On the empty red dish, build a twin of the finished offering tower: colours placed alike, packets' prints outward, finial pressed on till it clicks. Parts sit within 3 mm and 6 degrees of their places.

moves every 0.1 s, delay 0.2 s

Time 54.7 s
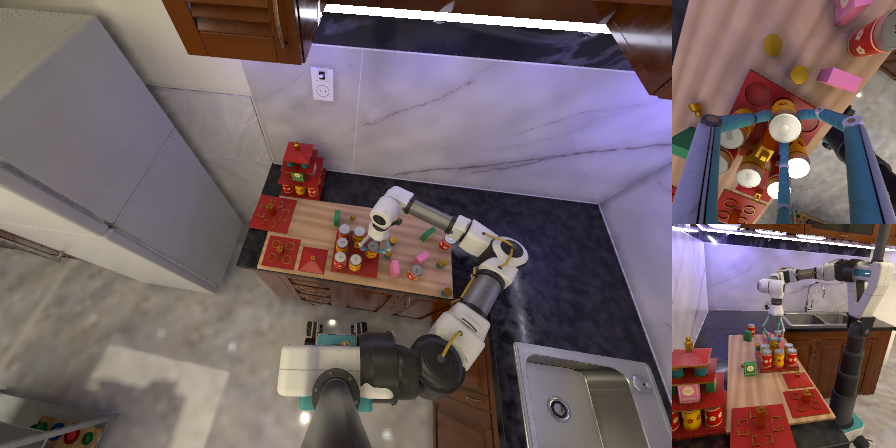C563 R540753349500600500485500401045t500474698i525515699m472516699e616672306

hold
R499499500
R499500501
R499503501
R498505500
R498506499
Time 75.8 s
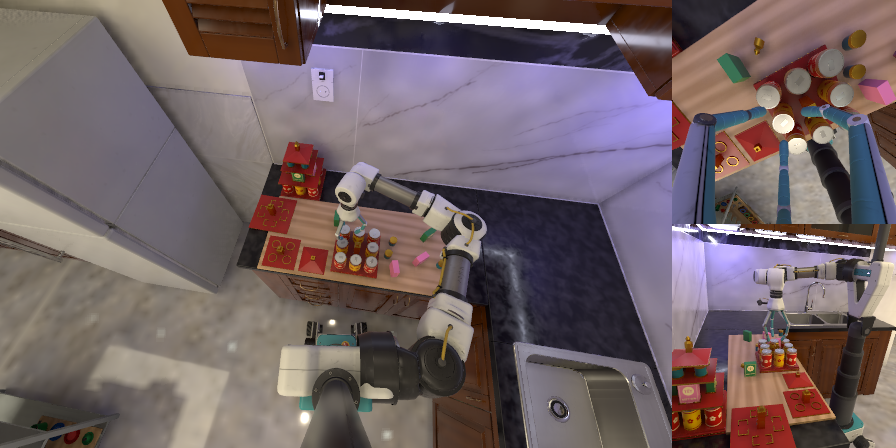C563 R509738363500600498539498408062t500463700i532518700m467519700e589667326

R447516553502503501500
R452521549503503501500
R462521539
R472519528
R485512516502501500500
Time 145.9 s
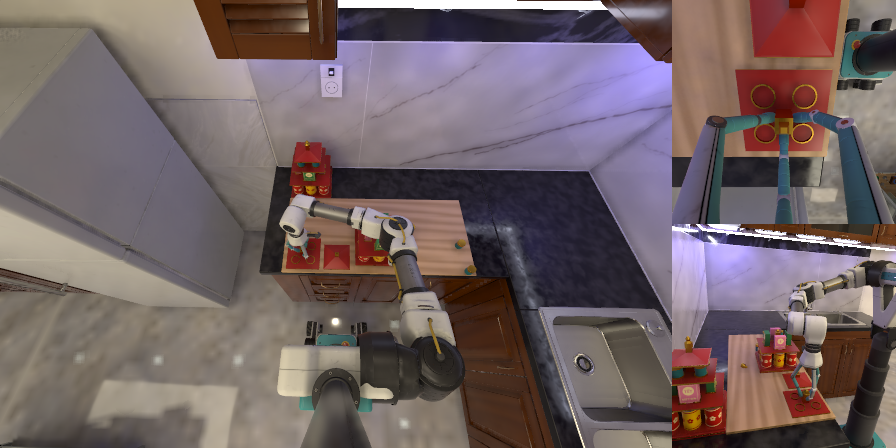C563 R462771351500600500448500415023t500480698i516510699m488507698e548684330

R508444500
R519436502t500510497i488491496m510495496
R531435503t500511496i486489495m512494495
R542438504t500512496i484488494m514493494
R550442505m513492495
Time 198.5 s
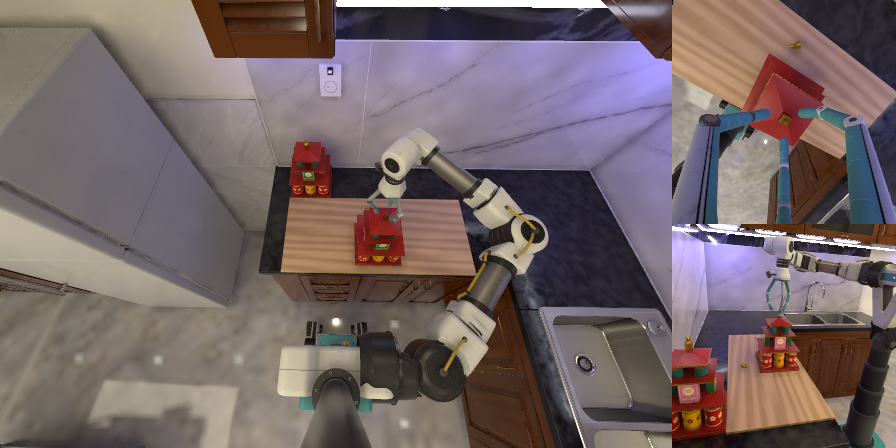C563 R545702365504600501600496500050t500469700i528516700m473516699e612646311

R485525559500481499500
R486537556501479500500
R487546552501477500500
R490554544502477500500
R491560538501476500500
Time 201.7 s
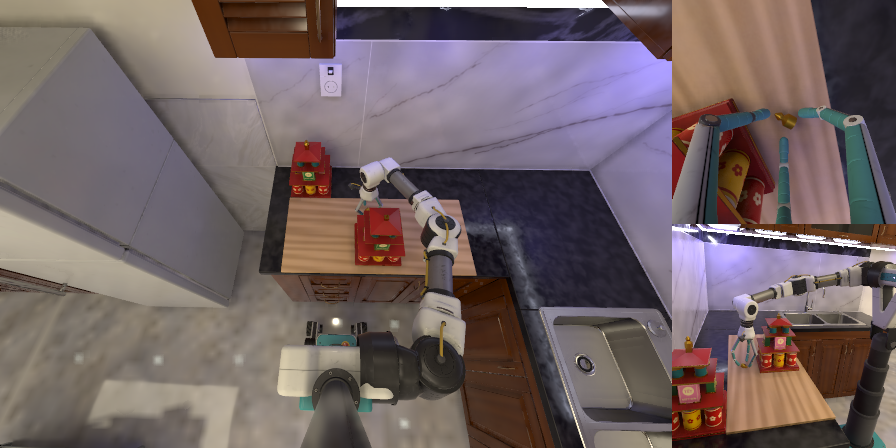C563 R537772405504600504576495565050t500469700i528516700m473516699e579677328

hold
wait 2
R499499498
hold
hold
Ri496498502m504498502
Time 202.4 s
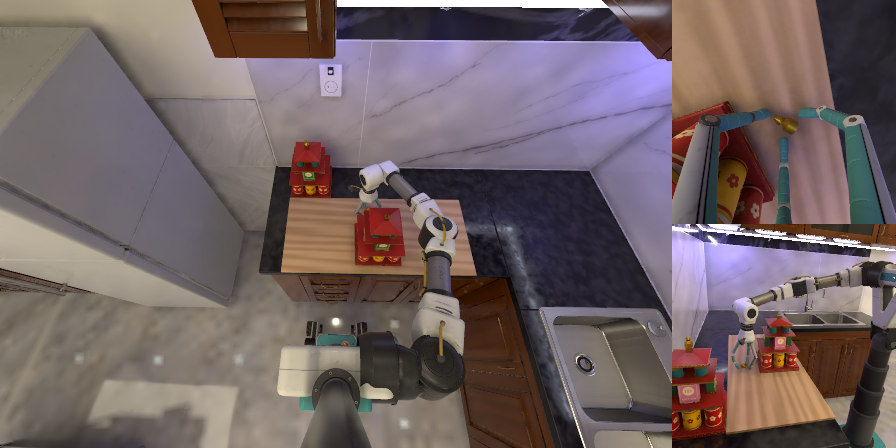C563 R537775405504600504576495565050t500469700i528516700m473516699e578679328

Ri492495499m507496500
Ri491495499m508495499
Ri490494498m509495498
Ri492496499m508496499
Ri492496499m507496499
Ri491496498m508496499
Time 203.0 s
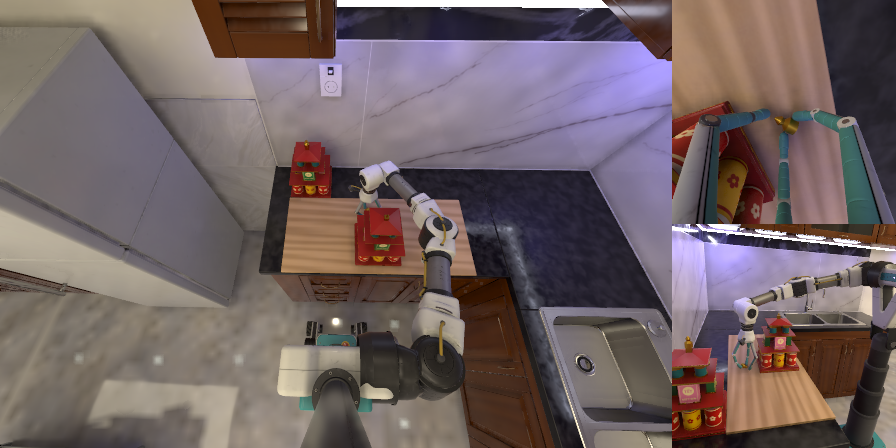C563 R537775405504600504576495565035t500469700i518510699m482511699e578679327

hold
Rm508498498
Ri493499498m508498498
hold
hold
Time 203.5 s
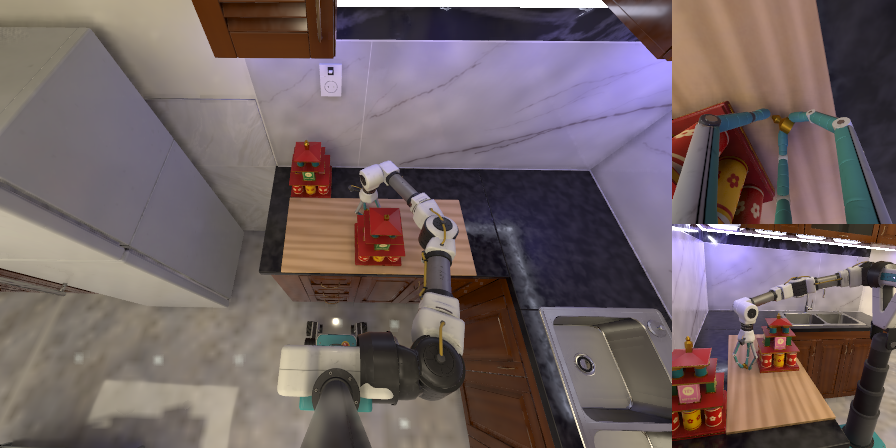C563 R537775405504600504576495565030t500469700i514507699m484507700e578679327

R499486499
R499471499
R499449499
R499433499
R499422499
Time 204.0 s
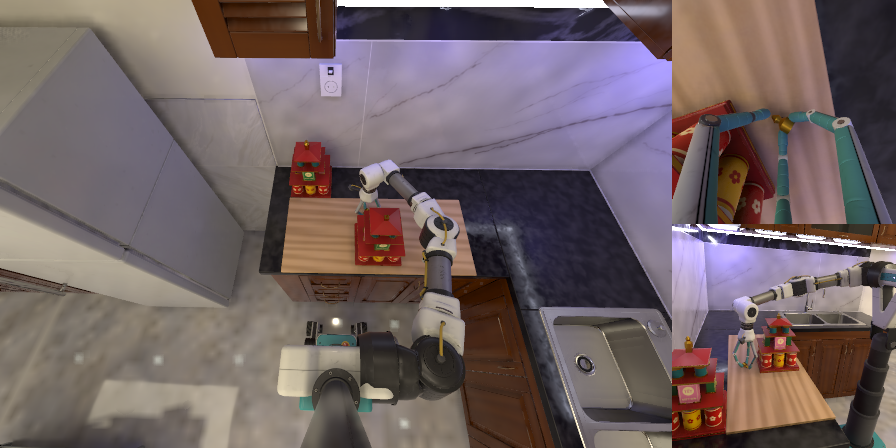C563 R537772405504600504576495565030t500469700i514507699m484507699e579677327

R500417499499500501500
R499417498499501503500
R501418498499503506500
R503424497499506515500
R505431496498510524500
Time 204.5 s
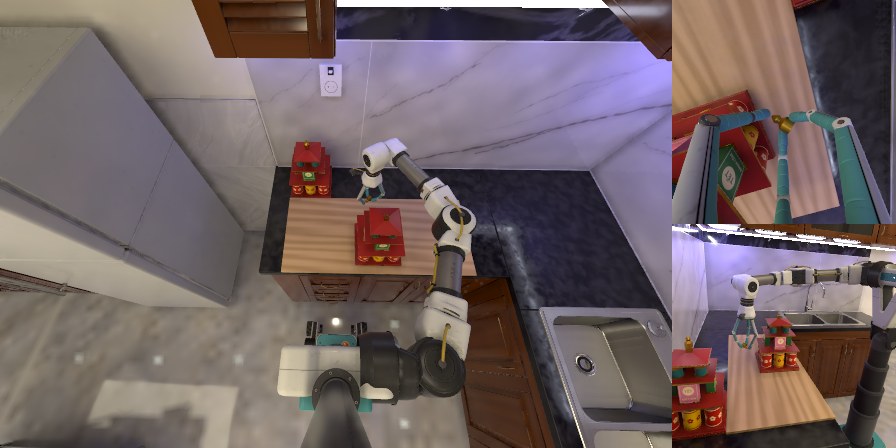C563 R538743405503600504576495565030t500469700i514507699m484507699e585663328

R509440492496513533500
R512446487495514537500
R514453480493515540500
R515459473491515541500
R516465467489514541500
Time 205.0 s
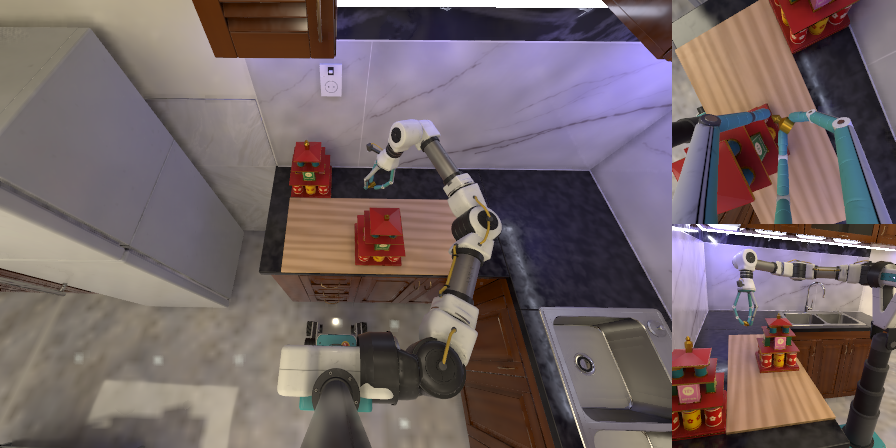C563 R538715403471596502581523554030t500469700i514507699m484507699e598659322

R516472462488512541500e544538453
R516478459486511542500e540541449
R517484455485510542500
R517490452484508542500
R517496450483506541500
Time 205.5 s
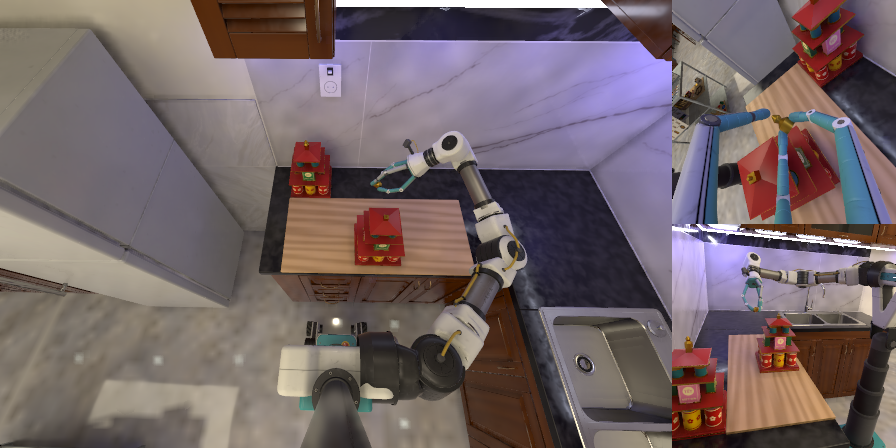C563 R541700391424565501562571533030t500469700i514507699m484507699e616672305

R516501448483504539500
R515505448484502536500
R512509455487501530500
R509513464490500523500
R504519478494500514500
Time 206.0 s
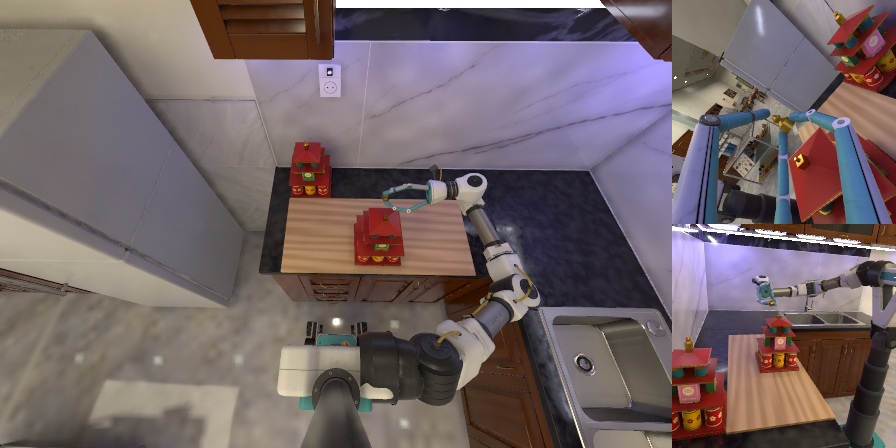C563 R546695372401516500516598509030t500469700i514507699m485507699e627689282

R500523488497499508500
R498518495
hold
hold
hold
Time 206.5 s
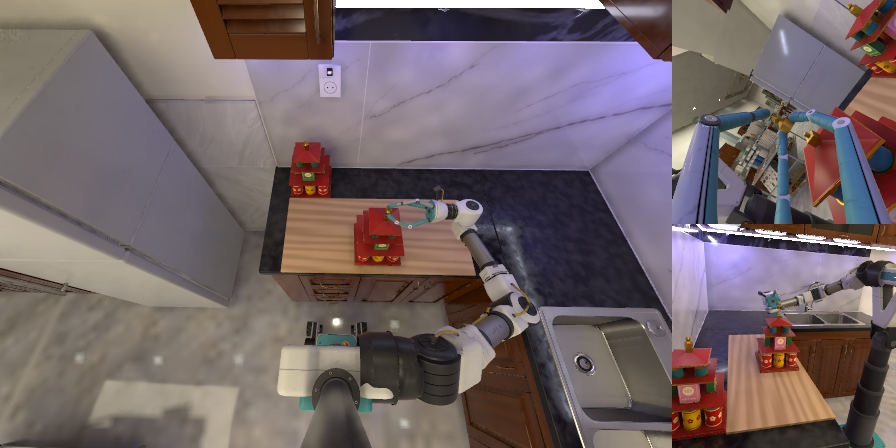C563 R549701363400494500494600500030t500469700i514507699m485507699e628697273

hold
R499499499
R498500499500500501500
R498500499499500504500
R497501500499500508500
R496501500499500510500
R496505500499500509500
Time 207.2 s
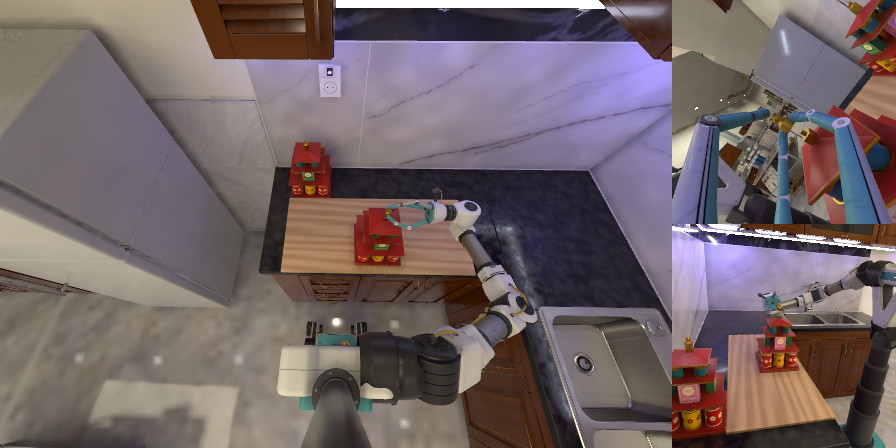C563 R549702363400493500493600500030t500469700i514507699m485507699e627698273

R497511499e493509502
R498514499
R498513499
R498509499
R498507499
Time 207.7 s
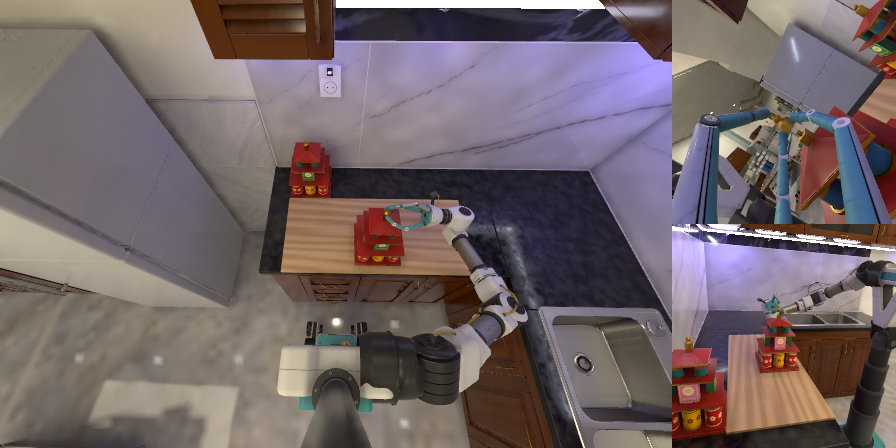C563 R548705363401483500483599498030t500469700i514507699m485507699e624703273

R498505498
hold
R499501499
R499500499
hold
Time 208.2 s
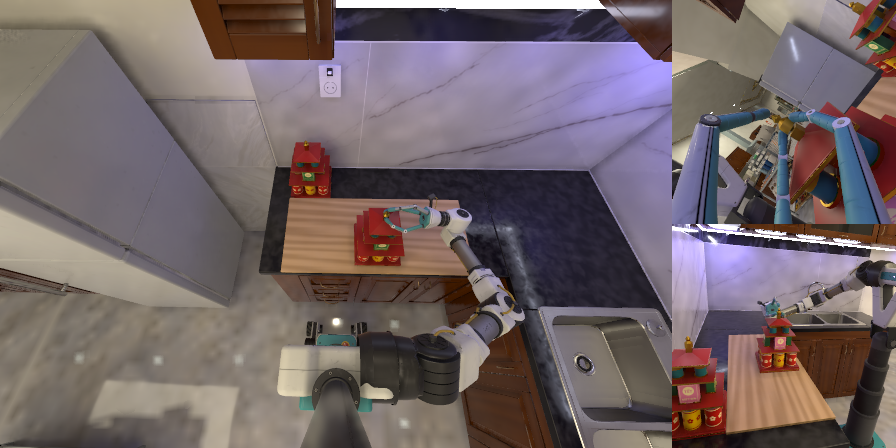C563 R548708363402483500483598498030t500469700i514507699m484507699e623704274

hold
hold
Ri495499499m506499499
Ri498500500m502500500
Ri501500500m499500500
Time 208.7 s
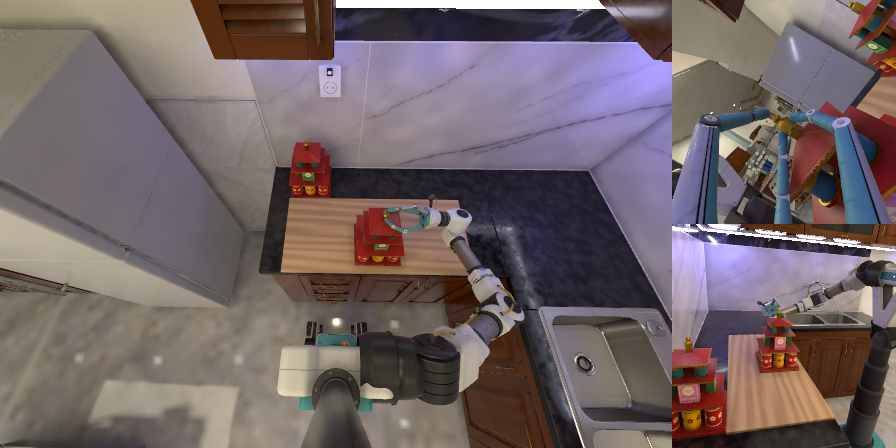C563 R548708363402483500483598498030t500469700i514507699m484507699e623704274

Rt500498500i501501500m499501500
Rt500497500i502501500m498501500
Rt500497500i502502500m498502500
Rt500495500i506504500m494504500
Rt500495500i512508500m489508500
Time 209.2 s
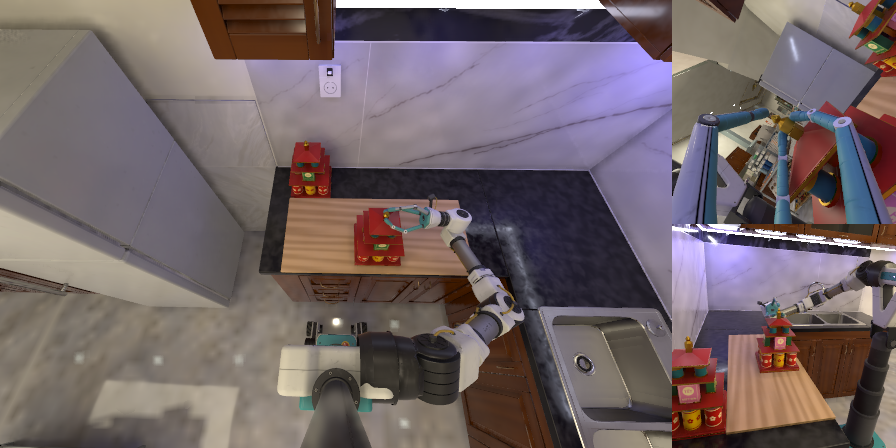C563 R548708363401483500483598498034t500467700i517507699m482508700e623704274

Rt500498500i510507500
Rt500501500
Rt500503500i502503500m499502500
Rt500504500
R499498499500500499500
